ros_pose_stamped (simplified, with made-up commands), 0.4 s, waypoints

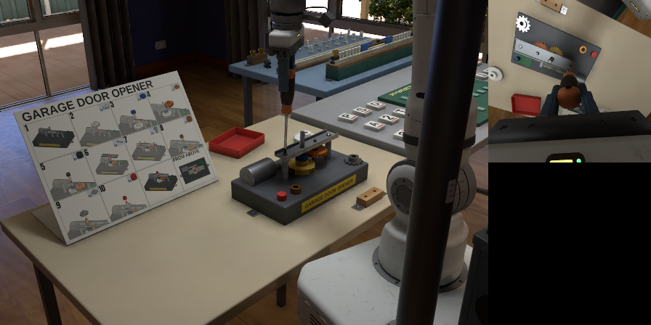R 457 36 289, 1 0 -100, -66 75 0, 31. Base. Camera -491 636 645, 80 -41 -44, -47 -88 -3
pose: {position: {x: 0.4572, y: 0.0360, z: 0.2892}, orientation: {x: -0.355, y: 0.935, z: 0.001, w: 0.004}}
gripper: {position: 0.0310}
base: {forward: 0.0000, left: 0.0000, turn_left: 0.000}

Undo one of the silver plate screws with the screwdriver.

pose: {position: {x: 0.4576, y: 0.0357, z: 0.2858}, orientation: {x: -0.735, y: 0.678, z: -0.002, w: 0.007}}
gripper: {position: 0.0217}
